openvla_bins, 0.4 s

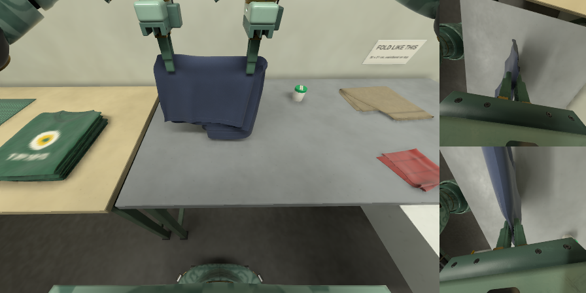R 78 -204 375, -1 65 76, 0 -76 65, 8. L -127 -211 378, 1 65 76, 0 -76 65, 8. Base. Head 0 50. Camera 1276, 0 -64 -77

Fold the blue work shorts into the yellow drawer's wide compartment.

128 128 128 128 128 128 10 128 128 128 128 128 128 11 128 128 128 128 128
